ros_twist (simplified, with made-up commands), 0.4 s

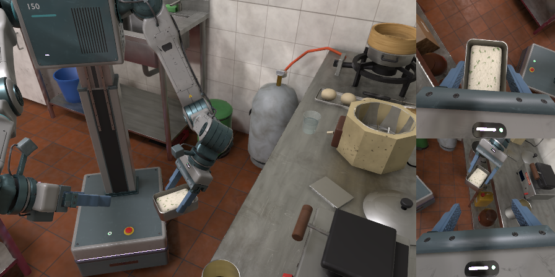R 735 95 269, -35 72 -60, 61 66 43, 94. L 614 273 108, 16 -55 -82, -96 -28 0, 74. Camera 1233 258 793, -78 13 -62, 16 99 0

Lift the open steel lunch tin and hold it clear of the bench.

right_twist: {linear: {x: -0.053, y: 0.001, z: -0.153}, angular: {x: 0.33, y: 0.58, z: -0.27}}
right_gripper: {position: 0.094}
left_twist: {linear: {x: 0.042, y: -0.179, z: 0.014}, angular: {x: 0.00, y: 0.00, z: -0.04}}
left_gripper: {position: 0.064}
